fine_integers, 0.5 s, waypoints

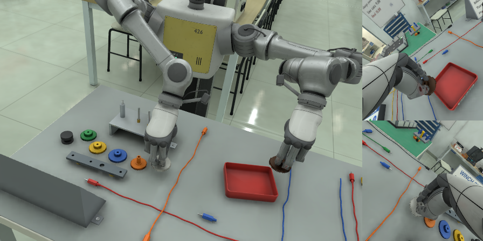R 720 95 59, 0 0 -100, 100 -9 0, 9, tips 16 37 134, 26 61 136, 7 63 136, -11 45 64. L 673 403 128, 0 0 -100, -100 10 0, 9, tips 16 -37 134, 26 -63 136, 7 -61 136, -11 -46 63. Camera 1286 244 648, -78 -15 -61, -27 96 11
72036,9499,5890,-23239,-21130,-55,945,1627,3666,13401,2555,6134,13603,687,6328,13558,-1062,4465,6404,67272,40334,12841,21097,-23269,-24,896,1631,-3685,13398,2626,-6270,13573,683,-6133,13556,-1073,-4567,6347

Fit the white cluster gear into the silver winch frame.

66138,5728,12212,-23240,-21080,89,0,1687,4245,13250,2475,5781,13493,676,6021,13444,-1059,4468,6393,67299,40352,12817,21094,-23267,-26,0,1931,-4381,13189,2516,-5785,13416,671,-5937,13468,-1071,-4570,6338
